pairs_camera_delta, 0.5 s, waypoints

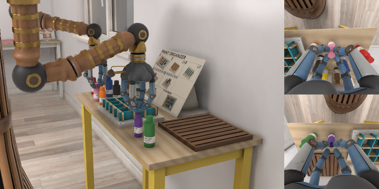R -17 46 1305, 0 96 27, 33 -26 91, 23, tips 0 -21 179, 21 0 178, 0 22 179, -21 0 179. L -247 -56 1782, 0 96 28, -93 -10 35, 23, tips 0 21 180, 21 0 180, 0 -22 180, -21 0 180. Base. Camera 1351, 0 -96 -27

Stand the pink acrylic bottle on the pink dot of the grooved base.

R: position x=+0 y=+0 z=+0 grip=-1 thumb thumb_x=+0 thumb_y=+0 thumb_z=+0 index index_x=+0 index_y=+0 index_z=+0 middle middle_x=+0 middle_y=+0 middle_z=+0 ring ring_x=+0 ring_y=+0 ring_z=+0 | L: position x=+2 y=-16 z=-6 grip=-17 thumb thumb_x=+0 thumb_y=-14 thumb_z=-9 index index_x=-20 index_y=+0 index_z=-13 middle middle_x=+0 middle_y=+20 middle_z=-12 ring ring_x=+20 ring_y=+0 ring_z=-12 | base forward=+0 left=+0 turn_left=+0.0
